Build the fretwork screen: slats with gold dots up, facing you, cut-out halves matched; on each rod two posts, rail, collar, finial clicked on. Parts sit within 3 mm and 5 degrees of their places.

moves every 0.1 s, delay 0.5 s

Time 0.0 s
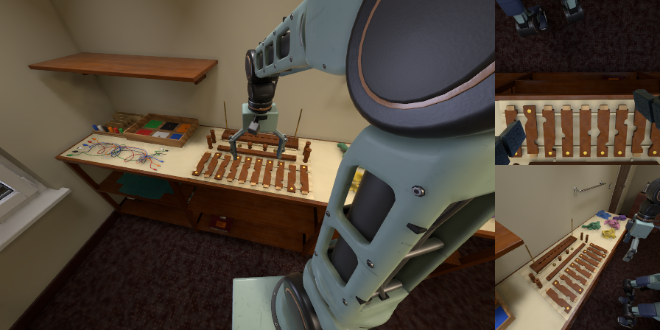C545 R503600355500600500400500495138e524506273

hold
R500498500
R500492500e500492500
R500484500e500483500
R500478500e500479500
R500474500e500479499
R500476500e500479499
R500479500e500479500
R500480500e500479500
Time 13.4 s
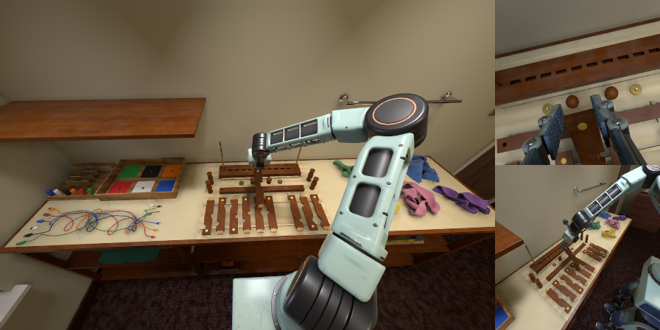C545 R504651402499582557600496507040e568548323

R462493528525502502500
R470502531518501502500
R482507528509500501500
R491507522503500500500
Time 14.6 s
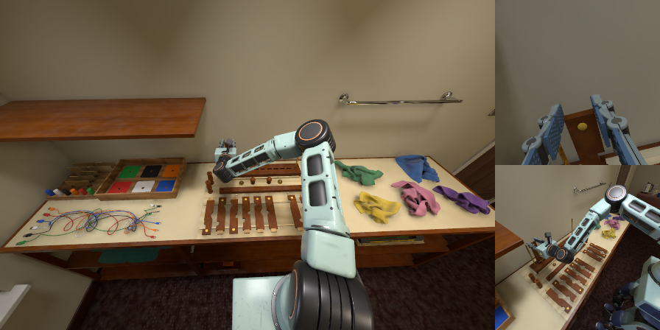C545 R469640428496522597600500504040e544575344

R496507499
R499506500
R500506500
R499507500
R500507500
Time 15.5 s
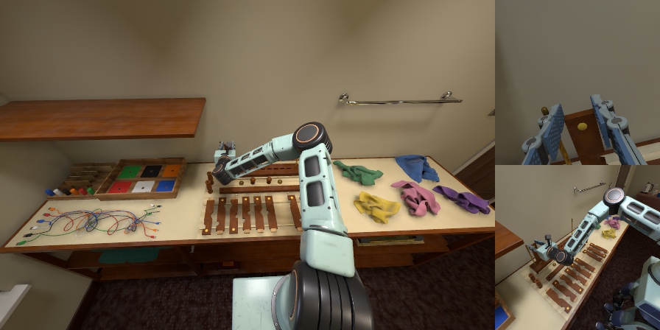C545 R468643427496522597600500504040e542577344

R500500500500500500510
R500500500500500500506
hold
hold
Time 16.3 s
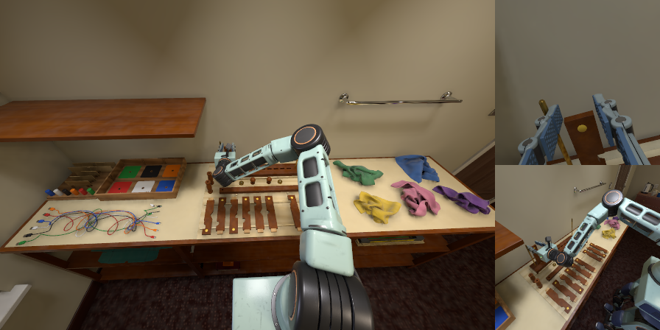C545 R468646427496522597600500504047e542579345

R498506456488498477500
R497510459486497473500
R497512463484496472500
R498513464483494472500
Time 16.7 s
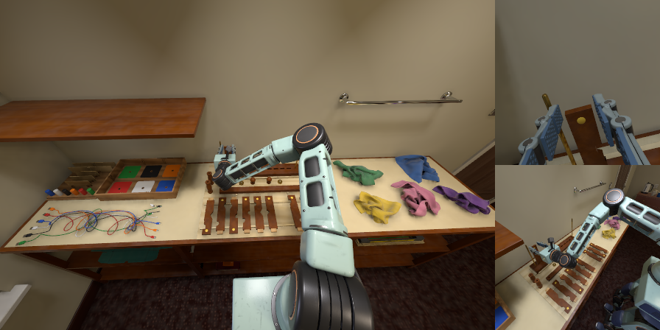C545 R468645418496524597600497505046e542576344

R498513465483492474500
R499513467482490475500e488485494
R499512469481487476500
R501512471482485478500
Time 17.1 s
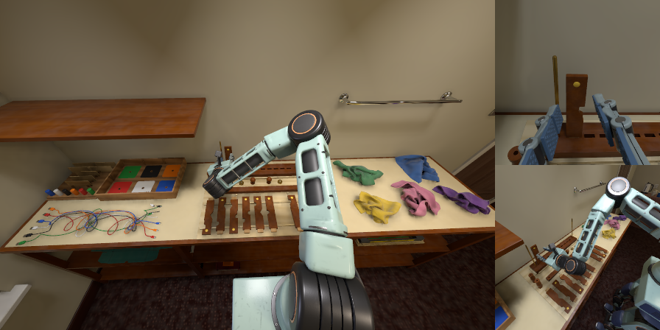C545 R467648400504543590591462514046e534564342

R501511471482484479500
R501511473482482480500
R502511474482479482500e506491495
R504511475483478484500e510494496
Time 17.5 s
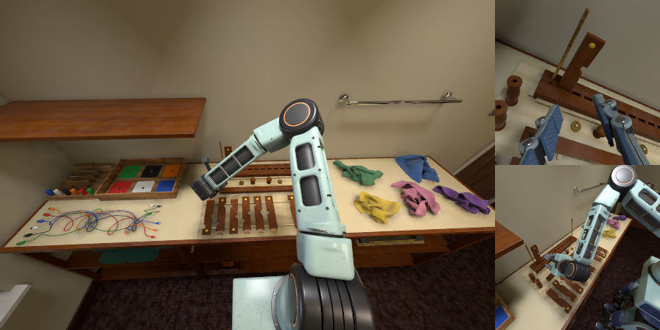C545 R467654385511562577567438540046e529557339

R505511476484477485500e509495497
R503510477484476486500e508495497
R504511477485475487500e508497498
R505512476486473487500e508500499
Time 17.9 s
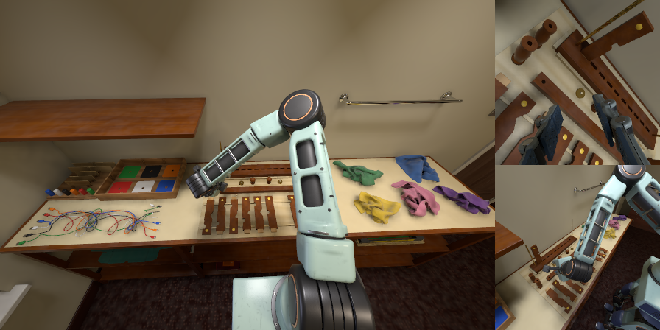C545 R467659373513577562531437571046e529551336

R506512476487473488500e508501500
R506513476488472489500e509502501
R506514476490471491500
R506514475491470492500
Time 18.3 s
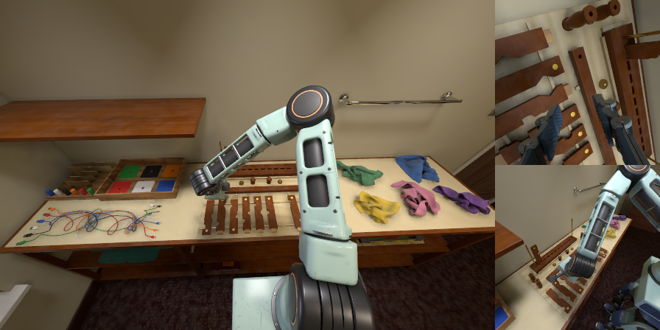C545 R469663363511588547489454588046e532549335

R506514475492470492500
R507515476493470492500e505506503
R507516476494469493500
R507517476495469494500
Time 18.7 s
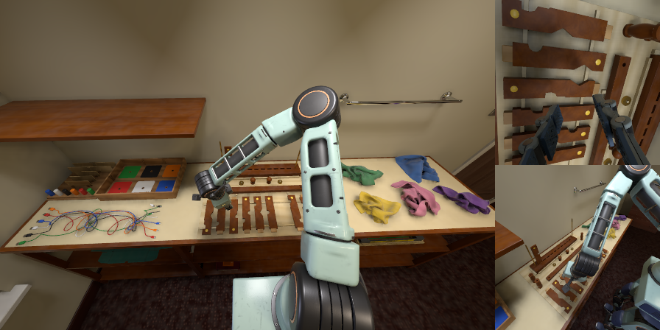C545 R472669352508593536446474580046e535550335

R507519476495469494500
R506523476495469495500e499512506
R505525480497474496500e498517509
R505525486498482497500e495519510
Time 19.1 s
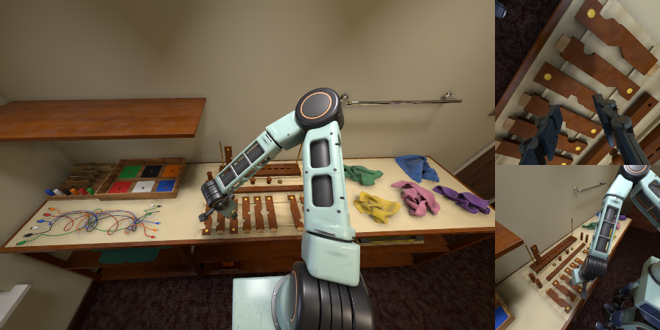C545 R475676341504596529413489548046e537552335

R503519492498490498500
R501510496499496499500
hold
hold
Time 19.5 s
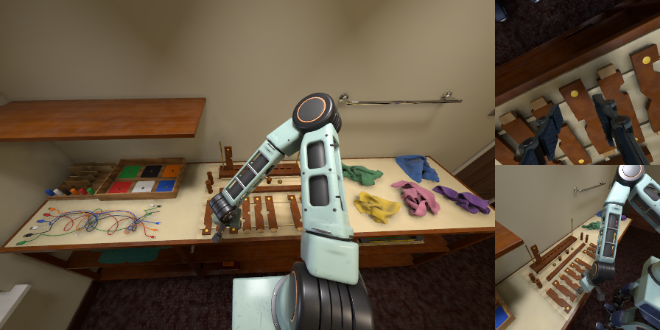C545 R477686331499597524400498506046e536556338

hold
R500509502
R499517502
R499518501
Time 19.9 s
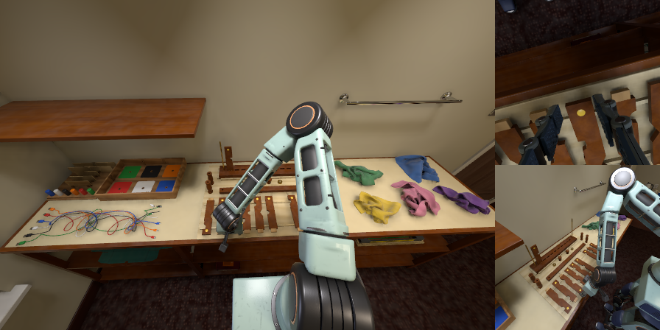C545 R478691329499597523400500496047e535561340

R500514500e499516505
R500508500
hold
hold
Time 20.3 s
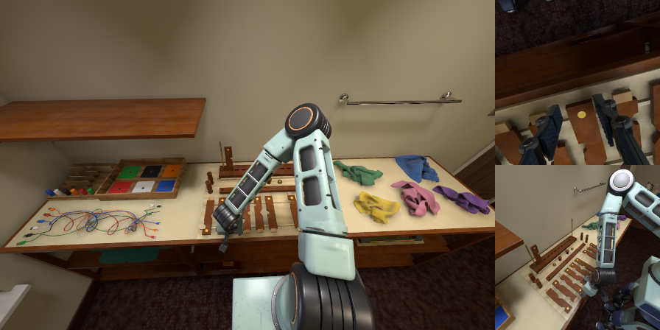C545 R478695329499597523400500496046e534564342

hold
R500500500500500501485
hold
R500500500500500500500
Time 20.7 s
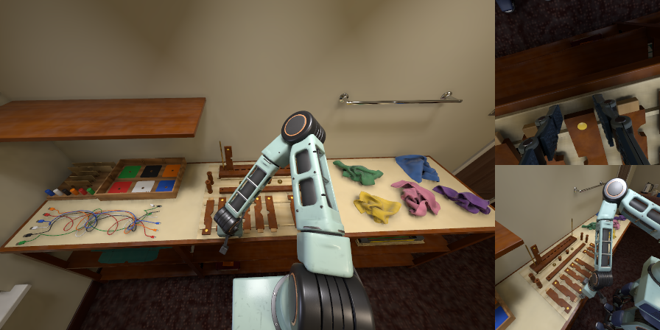C545 R478699329499597523400500496047e533568343

R500500500
hold
hold
hold
hold
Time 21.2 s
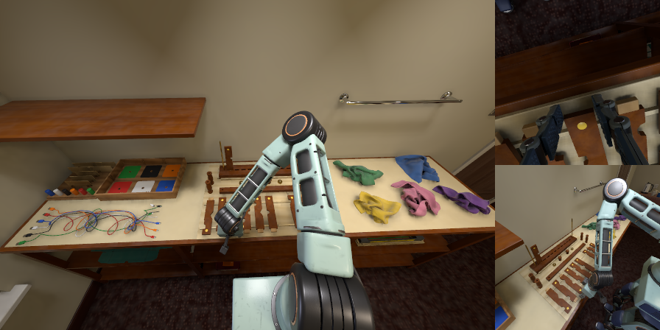C545 R478699329499597523400499496041e534568343

R500493500
R500482500
R499473506501506501500
R498469518503518502500e510477490
R497470527505526504500e511482491
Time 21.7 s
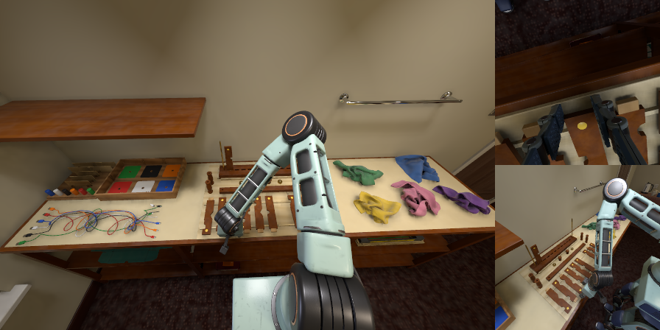C545 R478699329499597523400500496040e534568343

R497474531506529506500e509486493
R497477531506529506500e507491495
R496479532506529507500
R496480531508529508500
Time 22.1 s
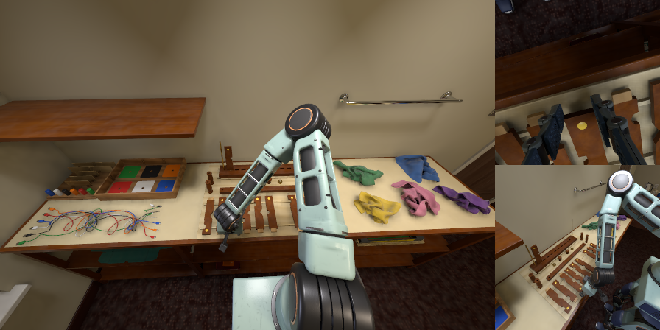C545 R478690331499597524400498504040e536558339

R497481529509528508500
R497481528509528509500e501496498
R497481528510527510500e502498498
R497481526511526511500e501497498
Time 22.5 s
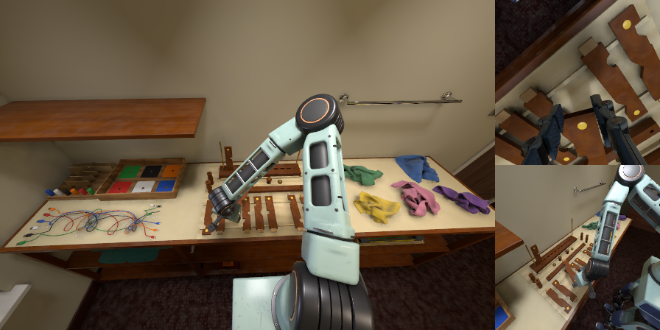C545 R476679345503595531412488546040e540554336

R498482525512525512500e501498499
R498482524513524514500
R498483524513524515500
R499483522513523516500
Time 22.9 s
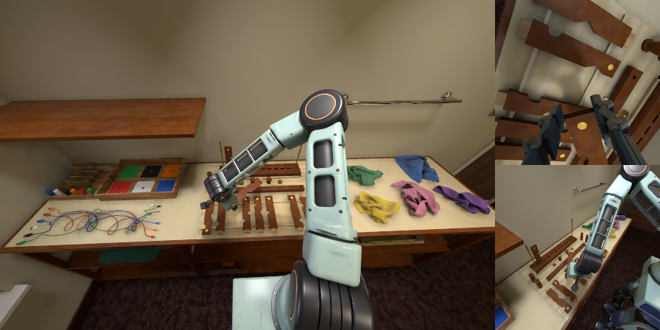C545 R475670358506592540442471576040e540552335

R499483522514521516500e503504502
R499483522514521517500e504508504
R499484522514520519500
R500484523514520520500
